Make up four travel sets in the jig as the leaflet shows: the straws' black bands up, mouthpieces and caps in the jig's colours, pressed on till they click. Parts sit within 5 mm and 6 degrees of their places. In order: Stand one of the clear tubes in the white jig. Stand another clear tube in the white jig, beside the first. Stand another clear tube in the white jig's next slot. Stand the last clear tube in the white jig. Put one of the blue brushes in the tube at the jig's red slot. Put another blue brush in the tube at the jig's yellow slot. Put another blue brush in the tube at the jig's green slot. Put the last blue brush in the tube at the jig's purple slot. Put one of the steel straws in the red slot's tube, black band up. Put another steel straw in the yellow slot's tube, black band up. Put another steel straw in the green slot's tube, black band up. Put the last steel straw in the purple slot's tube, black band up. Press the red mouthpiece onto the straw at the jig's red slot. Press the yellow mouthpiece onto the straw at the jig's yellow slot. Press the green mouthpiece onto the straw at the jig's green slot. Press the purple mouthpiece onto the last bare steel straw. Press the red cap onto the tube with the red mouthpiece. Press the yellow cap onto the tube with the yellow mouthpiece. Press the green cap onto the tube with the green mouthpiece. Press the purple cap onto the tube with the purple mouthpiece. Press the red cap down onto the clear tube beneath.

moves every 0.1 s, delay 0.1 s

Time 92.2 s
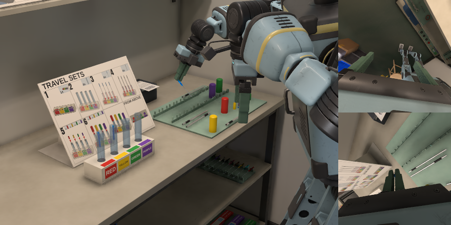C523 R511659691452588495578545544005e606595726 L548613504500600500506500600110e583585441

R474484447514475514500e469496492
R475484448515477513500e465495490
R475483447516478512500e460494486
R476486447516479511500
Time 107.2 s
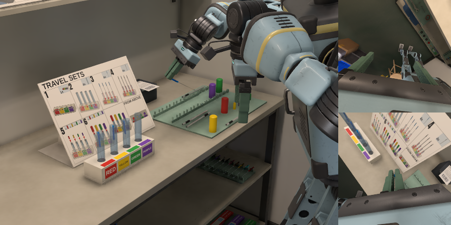C523 R501643652438578495466479592005e578593715 L548613504500600500506500600110e583585441

R473486451485516507500e458502469
R476488454487513505500e462504468
R481488464491509504500
R489494477495506502500
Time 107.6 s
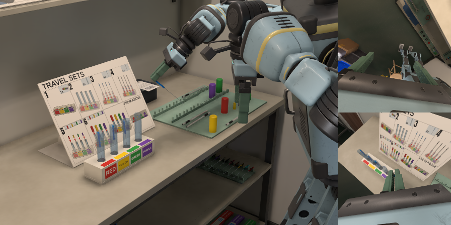C523 R490636631430571494488497599005e562594702 L548613504500600500506500600110e583585441

R495496489
R499499498499500500500
hold
hold
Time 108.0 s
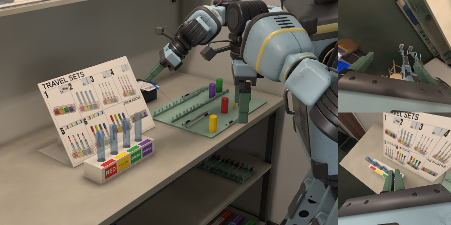C523 R488635627429570494492501600005e560595699 L548613504500600500506500600110e583585441

R500500500
hold
hold
R499496500500500504500
R497491499499501508500
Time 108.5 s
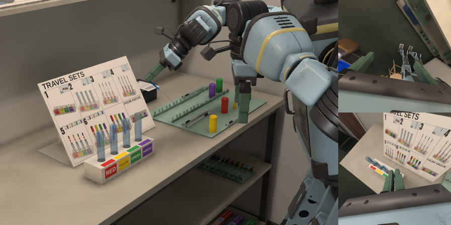C523 R487634627428569494492500600005e560595700 L548613504500600500506500600110e583585441

R497487499498501513500
R496483499498501519500
R495479498497501525500e506512505
R494478497495501529500e505517503
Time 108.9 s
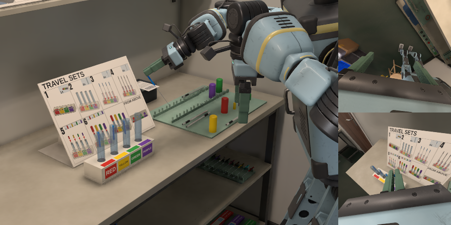C523 R486627626412546493493502600005e562598701 L548613504500600500506500600110e584585441

R491480494495501530500e501522499
R489485492496501528500e498526494
R490492493496501524500e497524492
R492501495497500518500
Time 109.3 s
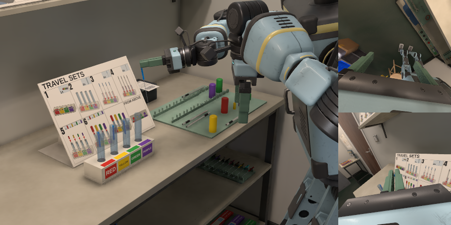C523 R481620623400506493493506600005e561608699 L548613504500600500506500600110e584584441

R496510497499500510500
R499512498500500504500
R500514500500500501500
R500515500
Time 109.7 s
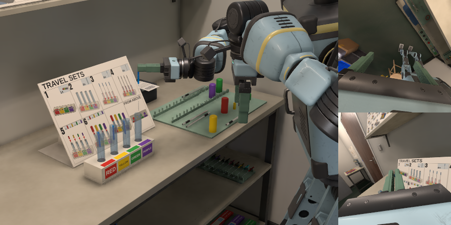C523 R480625622400497492492506599005e562614698 L548613504500600500506500600110e584585441

R500517500500500500500
R499518500
R500525499e500510496
R501532499e500513494
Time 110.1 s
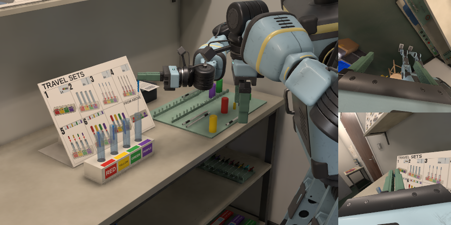C523 R480634622400497492492506599005e562619696 L548613504500600500506500600110e583585441

R501536499e502517493
R500536500e503518493
R500535500e502517492
R501534499e502516492
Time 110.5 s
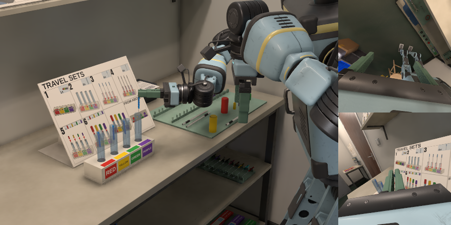C523 R480650622400497492492506600005e563626693 L548613504500600500506500600110e583585441

R501526499e502512493
R501518499e501508495
R500513500
R500511500
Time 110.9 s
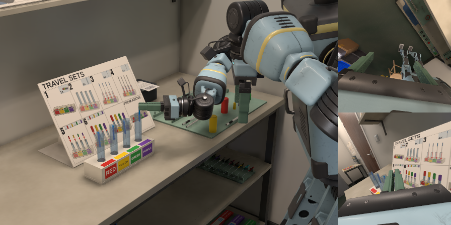C523 R480659622400497492492506600005e563631691 L548613504500600500506500600110e584585441

R500505500
hold
R500500500
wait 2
R500500501
R500501501500500500510
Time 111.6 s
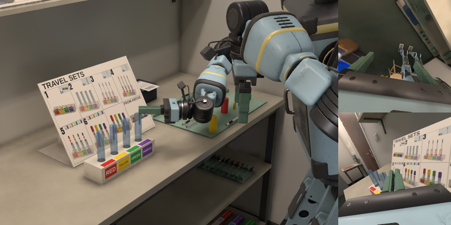C523 R480661622400497492492506600005e564631690 L548613504500600500506500600110e584585441

R500501500500500500508
R500500500
hold
hold
